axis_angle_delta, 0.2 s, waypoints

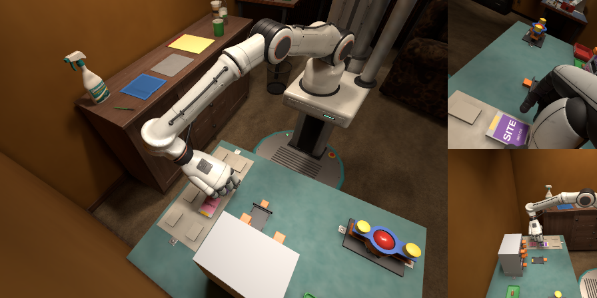R 662 -76 55, -25 -3 -97, -10 99 0, 40, tips 21 24 176, 22 109 178, 8 62 105, -14 57 94, -31 56 84. Base. Camera 939 200 719, -46 -43 -78, -61 79 -7

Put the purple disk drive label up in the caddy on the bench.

position: -0.3 0.0 -0.6; rotation: 0.41 0.37 -0.83 0.2; gripper: 4.0; thumb: 0.0 -0.1 0.1; index: 0.0 0.0 0.0; middle: 0.0 0.0 0.0; little: 0.0 0.0 0.0
base: 0.0 0.0 0.0
